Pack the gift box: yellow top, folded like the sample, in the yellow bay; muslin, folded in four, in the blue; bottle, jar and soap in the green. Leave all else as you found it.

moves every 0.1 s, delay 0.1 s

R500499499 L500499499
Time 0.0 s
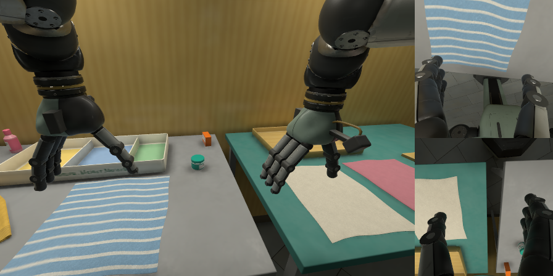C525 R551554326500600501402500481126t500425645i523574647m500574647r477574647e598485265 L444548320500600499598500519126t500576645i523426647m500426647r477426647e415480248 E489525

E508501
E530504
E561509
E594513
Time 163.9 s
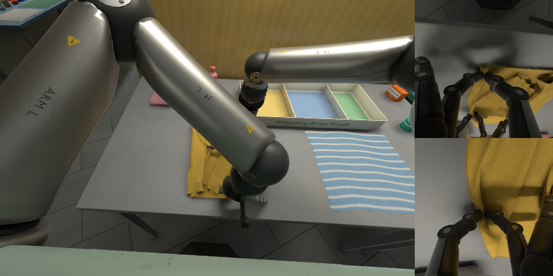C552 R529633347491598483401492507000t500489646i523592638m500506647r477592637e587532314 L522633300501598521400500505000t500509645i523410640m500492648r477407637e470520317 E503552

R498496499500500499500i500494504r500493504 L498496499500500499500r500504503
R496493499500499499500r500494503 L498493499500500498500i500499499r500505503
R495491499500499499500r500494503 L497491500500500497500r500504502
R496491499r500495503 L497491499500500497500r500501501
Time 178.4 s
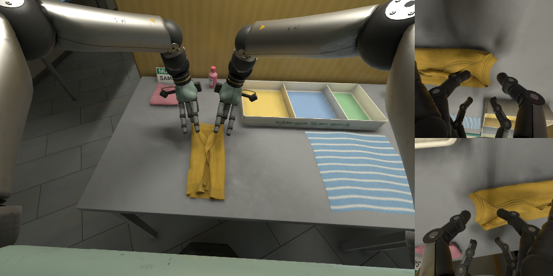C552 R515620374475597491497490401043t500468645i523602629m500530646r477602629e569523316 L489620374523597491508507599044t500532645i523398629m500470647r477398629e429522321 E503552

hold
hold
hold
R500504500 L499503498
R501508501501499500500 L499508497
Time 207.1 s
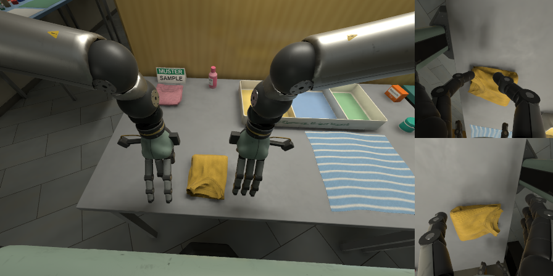C552 R526611312489599489496489401126t500425645i523574646m500573647r477573647e599509300 L473611311510599489506510599030t500525645i523398629m500477646r477397629e398510304 E503552

R495499504501500499500t500509500i500491500m500491500r500492500 L496499500500499500500
R493499505501500499500t500510500i500490500m500490500r500490500 L495499500501499500500
R492500505501500499500t500510500i500490500m500490500r500490500 L494499500
R492499505502500499500t500508500i500490500m500489500r500490500 L494499501501499501500
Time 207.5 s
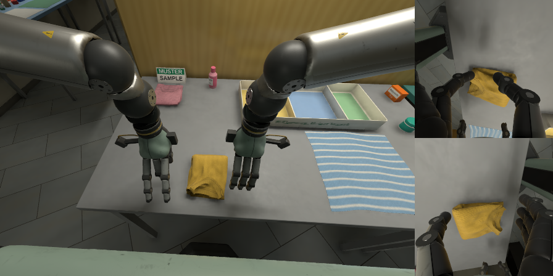C552 R523611315491599491496490401107t500436645i523562647m500561647r477562647e596509302 L471610312510599490506509599030t500525645i523398629m500477646r477397629e397510303 E503552

R492499506502500499500t500506500i500489500m500489500r500490500 L494499501
R492499507502500499500t500506500i500489500m500489500r500489500 L494498500501499500500
R490499508502499498500t500506499i500489500m500489500r500489500 L493498500
R489499508502499498500t500507499i500489500m500489500r500489500 L491499501501499501500
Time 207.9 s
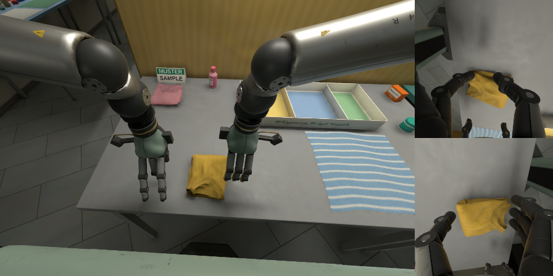C552 R519611318493600493496493400086t500443646i523548647m500548647r477549647e590508304 L468610313510599491504508600030t500525645i523398629m500477646r477397629e394510301 E503552

R489499509502500498500t500508499i500488500m500489500r500489500 L491499501502499501500
R489500510502500498500t500509500i500489500m500490500r500489500 L491498501e494498494
R489500510502500498500t500510500i500495500m500495500r500495500 L491498501501499500500
R488499510502500498500t500510500i500496500m500496500r500495500 L491498501501499501500
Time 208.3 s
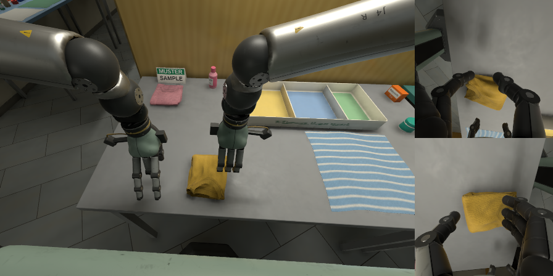C552 R514611323496600496496496400066t500452645i523536647m500536647r477537647e582508307 L464610314509599494503506600030t500525645i523398629m500477646r477397629e391510298 E503552

R488499509502500498500t500510500 L490499501501499501500
R489501509503500498500t500501500i500499500m500499500r500499500e481497503 L491498501502499501500
R489502509t500506499i500495499m500495499r500495499 L491498501
R490502508501500499500t500501500i500499500m500499500r500499500 L492498501502499500500
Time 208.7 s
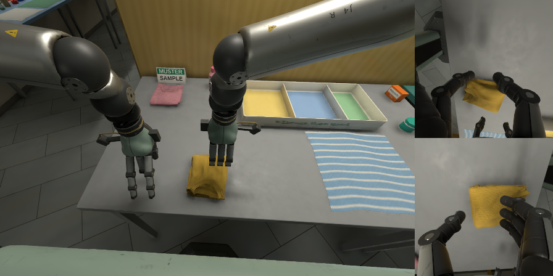C552 R509611328499600499496499400057t500459645i523534647m500534647r477535647e575507308 L460609315508600496501504600030t500525645i523398629m500477646r477397629e388510296 E503552

R491504507499500499500t500505500 L492498502
R493505506497500500500t500506500i500498500m500498500r500498500 L492498501501499501500
R494505506496500501500t500513498i500494499m500494499r500494499 L493499501501499501500
R495505506496500501500t500502500i500501500m500501500r500501500 L494499501501499501500
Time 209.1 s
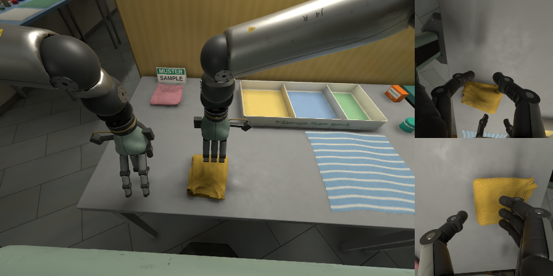C552 R506613331500600495496495400047t500466645i523531646m500531646r477532647e570509310 L456609316508600498500502600030t500525645i523398629m500477646r477397629e385511293 E503552

R495505504496500500500 L494498500
R496506503496500500500 L495498500501499500500
R496505503496500500500 L495498500
R496504503497500500500 L496498500501499501500
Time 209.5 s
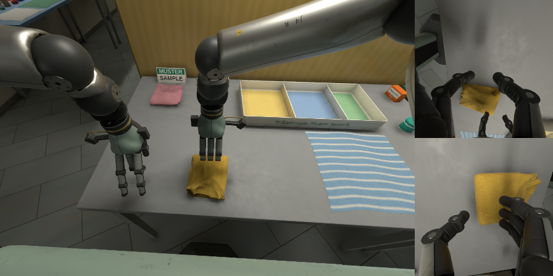C552 R503616333500599489496489401050t500466645i523534647m500533647r477534647e566512312 L453609316508600499499501600030t500525645i523398629m500477646r477397629e383512291 E503552

R497504503498500500500t500499500 L497499500
R499503501 L498499500
R501501500499500501500
R501499499
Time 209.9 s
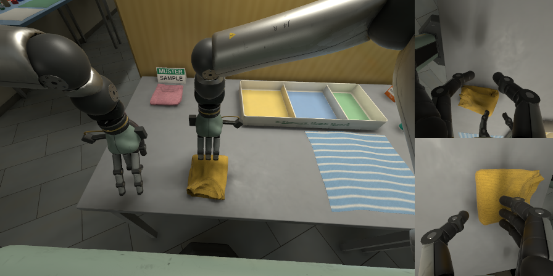C552 R502618334499599486496486401051t500465645i523534647m500533647r477534647e564514313 L452608317507600499498501600030t500525645i523398629m500477646r477397629e382512291 E503552

hold
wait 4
L502499499
hold
hold
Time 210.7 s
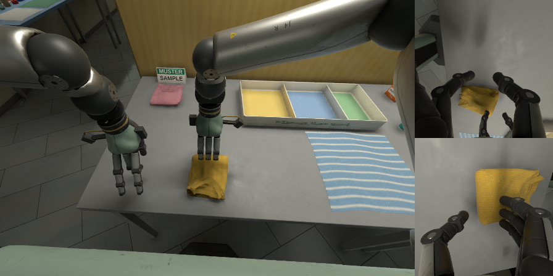C552 R502617334499599486496486401051t500465645i523534647m500533647r477534647e564514313 L452608317507600499498501600030t500525645i523398629m500477646r477397629e382512291 E503552

hold
R501503499
R501508500
R500511500501501499500
R500513500
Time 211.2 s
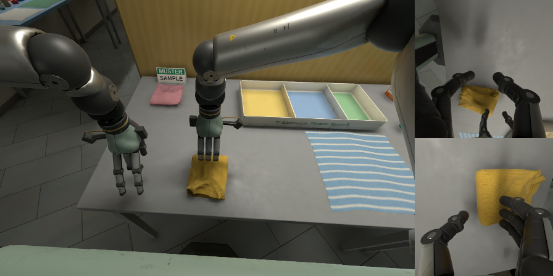C552 R502620334499599486496486401051t500465645i523534647m500534647r477534647e563516314 L452608317507600499498501600030t500525645i523398629m500477646r477397629e382512291 E503552

R500514500500501500500
R500515500
R501515499500501500500
R501514499
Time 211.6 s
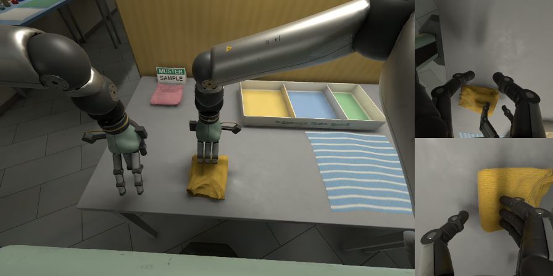C552 R502626335500599486495486401051t500465645i523534647m500534647r477534647e562520316 L452608317507600499498501600030t500525645i523398629m500477646r477397629e382512291 E503552

R501511499
R501509499
R501505499
hold
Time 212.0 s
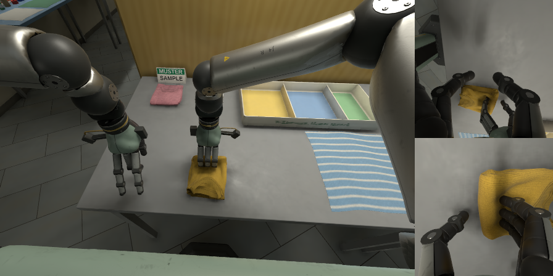C552 R502631335500599486494486401051t500465645i523534646m500534647r477534647e562523316 L452608317507600499498501600030t500525645i523398629m500477646r477397629e382512291 E503552

Rr500499500
hold
hold
hold
hold
Rm500501500
hold
hold
R501500499
hold
hold
hold
hold
R501500499
hold
Rm500499500
hold
hold
hold
hold
Ri500500501
hold
hold
hold
hold
hold
Ri500500499
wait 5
Rm500500499
hold
Rt500502500i500498501m500498500r500497500
R501499498t500505500i500495501m500496501r500495500
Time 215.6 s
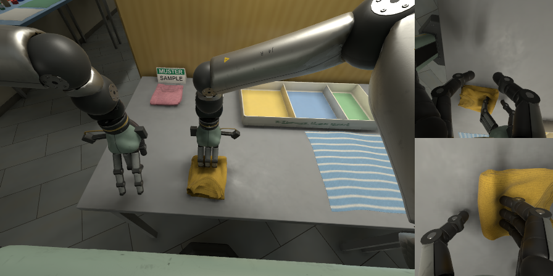C552 R502631335500599486494486401051t500465645i523534646m500534646r477534647e562523316 L452608317507600499498501600030t500525645i523398629m500477646r477397629e382512291 E503552

R500499497i500495500r500495500
R500500497t500505500i500495500m500495500r500495500
R501500497t500505500i500495500m500495500r500495500
R501499497t500505500i500495500m500495500r500495500
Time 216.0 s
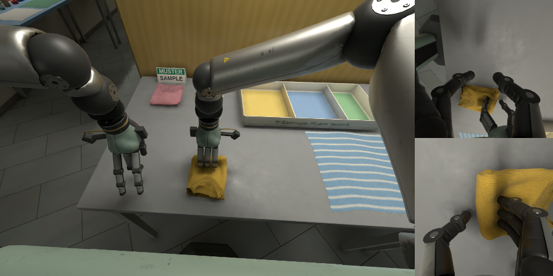C552 R502631334500599486494486401041t500470645i523529647m500529647r477529647e562522316 L452608317507600499498501600030t500525645i523398629m500477646r477397629e382512291 E503552

R501499497t500505500i500495500m500495500r500495500
R501500497t500505500i500495500m500495500r500495500
R501500497t500505500i500495500m500495500r500495500
R500499497t500505500i500495500m500495500r500495500
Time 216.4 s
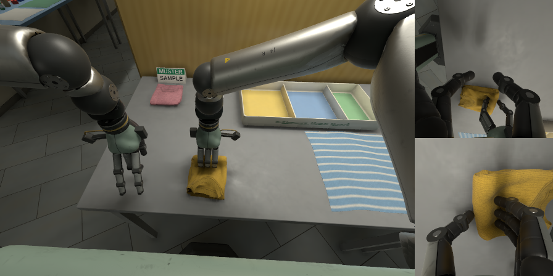C552 R502631333500599486494486401030t500476645i523524647m500524647r477524647e563522316 L452608317507600499498501600030t500525645i523398629m500477646r477397629e382512291 E503552

R501499497t500505500i500495500m500495500r500495500
R501500496t500505500i500495500m500494500r500495500
R501500496t500505500i500494500m500494500r500495500
R501499497t500505500i500494500m500494500r500494500
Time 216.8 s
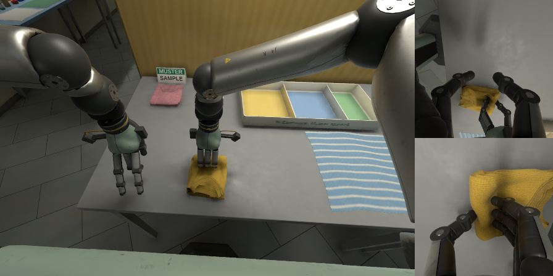C552 R502630332500599486494486401021t500480645i523519647m500519647r477520647e563522316 L452608317507600499498501600030t500525645i523398629m500477646r477397629e382512291 E503552

R501499497t500505500i500494500m500494500r500494500
R501500497t500506500i500494500m500493500r500494500
R501500497i500494499m500493499r500494499
R501500496t500507499i500493499m500492499r500493499
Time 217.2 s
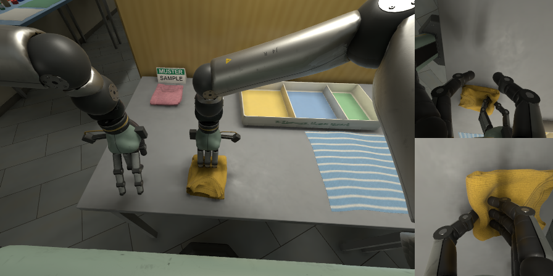C552 R502630331500599486494486401013t500484646i523514647m500515648r477515647e563522316 L452608317507600499498501600030t500525645i523398629m500477646r477397629e382512291 E503552

Rt500502499i500493499m500492498
R501499498m500492499r500494500
Ri500494500m500497499r500494500
R501500499i500494500r500494500
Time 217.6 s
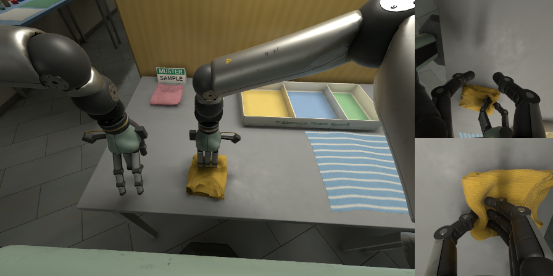C552 R502630330500599486494486401011t500482646i523509647m500511648r477510647e563522316 L452608317507600499498501600030t500525645i523398629m500477646r477397629e382512291 E503552

Ri500493499r500493499
Ri500492499r500493499
Rr500492499
Rt500509497i500494497m500495498r500495498
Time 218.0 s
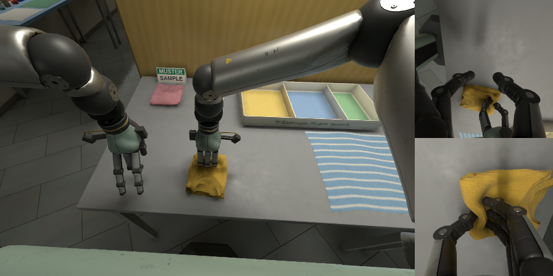C552 R502630330500599486494486401011t500482646i523506648m500511647r477506648e563522316 L452608317507600499498501600030t500525645i523398629m500477646r477397629e382512291 E503552

Rt500519492i500490494m500489496r500491495
Rt500527486i500485492m500485493r500487492
Rt500527486m500485493r500487493
hold
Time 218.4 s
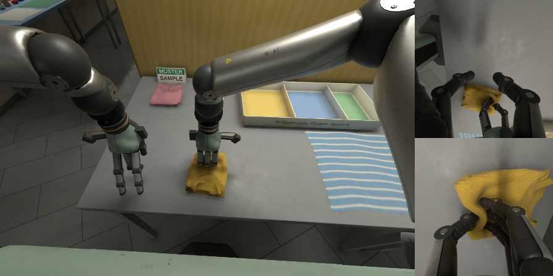C552 R502630330500599486494486401007t500486645i523500645m500511647r477502645e563522316 L452608317507600499498501600030t500525645i523398629m500477646r477397629e382512291 E503552

Rr500489495
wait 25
R501496499
R502492500
R502489500
R502488500
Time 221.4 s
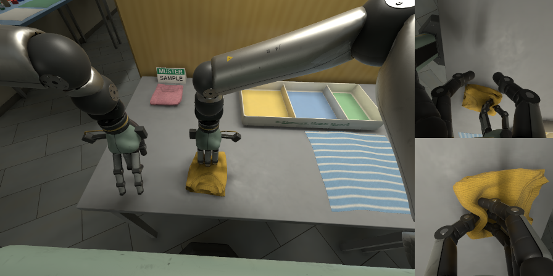C552 R502627330500599486494486401007t500486645i523499645m500511647r477501645e564520315 L452608317507600499498501600030t500525645i523398629m500477646r477397629e382512291 E503552

R502487500 L501499498
R502486500
R501484500
R502483500
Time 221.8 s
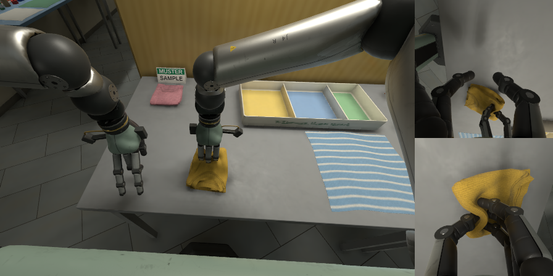C552 R502621331500599486494486401007t500486645i523499645m500511647r477501645e565517314 L452608317507600499498501600030t500525645i523398629m500477646r477397629e382512291 E503552

R503481501
R504481501
R504481502
R505481503
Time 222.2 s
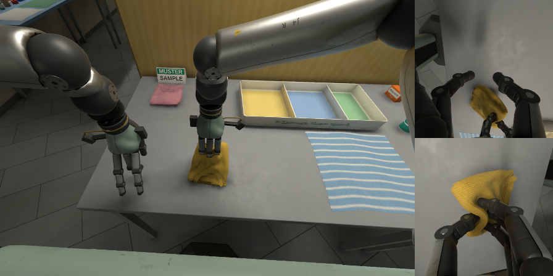C552 R503613332500599486494486401007t500486645i523499645m500511647r477500645e567512312 L452608317507600499498501600030t500525645i523398629m500477646r477397629e382512291 E503552

R505481503
R505481504
R505482504
R505484503
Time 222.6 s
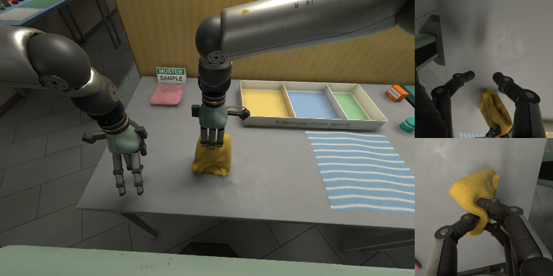C552 R505606334500599486494486401007t500486645i523499645m500511647r477500645e569508310 L452608317507600499498501600030t500525645i523398629m500477646r477397629e382512291 E503552

R505485502e501490494
R505486502
R504487502
R504488501
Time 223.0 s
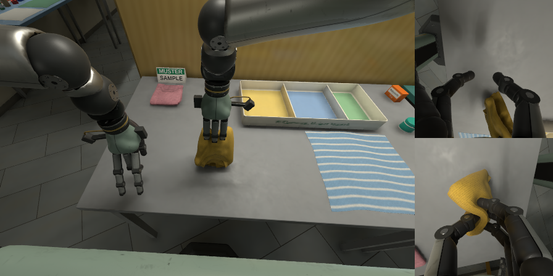C552 R507600335500599486494486401007t500486645i523499645m500511647r477500645e569504308 L452608317507600499498501600030t500525645i523398629m500477646r477397629e382512291 E503552

R503489502
R503490502
hold
hold
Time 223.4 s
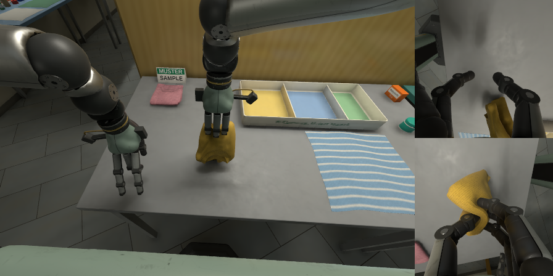C552 R508596336500599486494486401007t500486645i523498645m500511647r477500645e569502306 L452608317507600499498501600030t500525645i523398629m500477646r477397629e382512291 E503552

hold
hold
hold
hold
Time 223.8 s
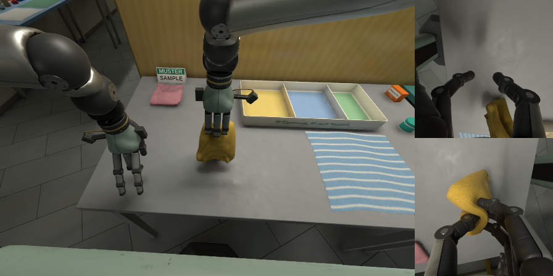C552 R508596336500599486494486401007t500486645i523498645m500511647r477500645e569502306 L452608317507600499498501600030t500525645i523398629m500477646r477397629e382512291 E503552

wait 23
R506498500
R512497501
R514497501
R514497501
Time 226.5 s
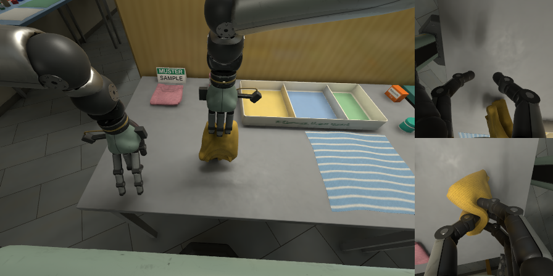C552 R511596336500599486494486401007t500486645i523498645m500511647r477500645e572502306 L452608317507600499498501600030t500525645i523398629m500477646r477397629e382512291 E503552

R514497502
R514498502
R515498502
R516497502
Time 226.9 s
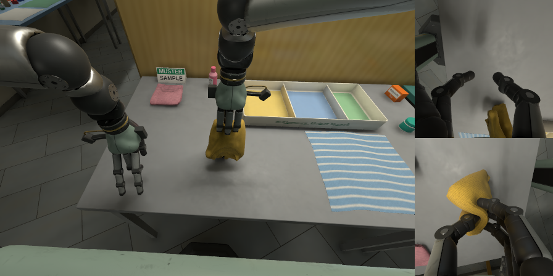C552 R517595338500599486494486401007t500486645i523498645m500511647r477500645e576501304 L452608317507600499498501600030t500525645i523398629m500477646r477397629e382512291 E503552

R516497502
R517497502
R517497503
R518497503
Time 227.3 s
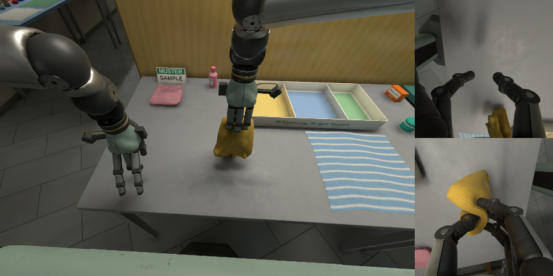C552 R524594339500599486494486401007t500486645i523498645m500511647r477500645e581501303 L452608317507600499498501600030t500525645i523398629m500477646r477397629e382512291 E503552

R519497503e509496495
R520496503
R521496503
R522497504
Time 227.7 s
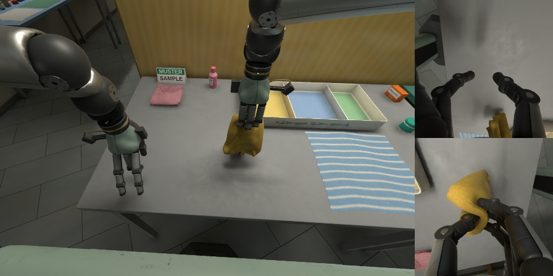C552 R533593341500599486494486401007t500486645i523498645m500511647r477500645e586500300 L452609317507600499498501600030t500525645i523398629m500477646r477397629e382512291 E503552

R522497506
R522497507
R522498508
R522498509
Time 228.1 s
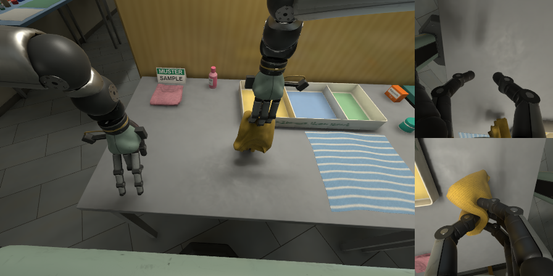C552 R542592345500599486494486401007t500486645i523498645m500511647r477500645e590500299 L452609317507600499498501600030t500525645i523398629m500477646r477397629e382512291 E503552

R522498510
R522499511
R522499512
R522499512
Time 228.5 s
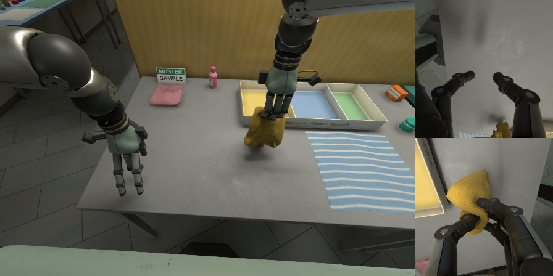C552 R551592350500599486494486401007t500486645i523498645m500511647r477500645e591500298 L452609317507600499498501600030t500525645i523398629m500477646r477397629e382512291 E503552

R522499513
R521499513e496500502
R518500515501500500500e493501504
R514500516
